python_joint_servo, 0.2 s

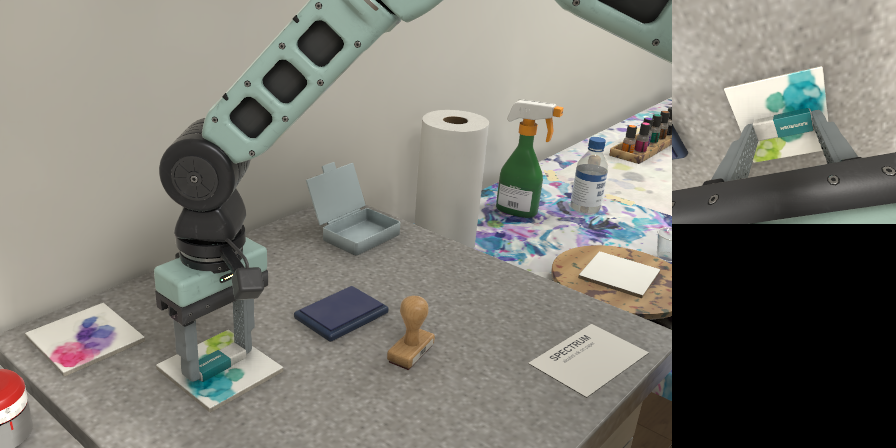R joints -42 59 -4 80 5 42 37, 681 266 23, 0 0 -100, 1 100 0, 61. Torso joints 756. Camera 131 665 515, 61 -65 -44, -72 -69 2
arm.servo_j([-0.740, 1.021, -0.072, 1.391, 0.094, 0.728, 0.643])
arm.gripper.move(0.061)
torso.move(0.756)

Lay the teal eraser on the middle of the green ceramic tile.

arm.servo_j([-0.739, 1.022, -0.071, 1.393, 0.094, 0.727, 0.641])
arm.gripper.move(0.087)
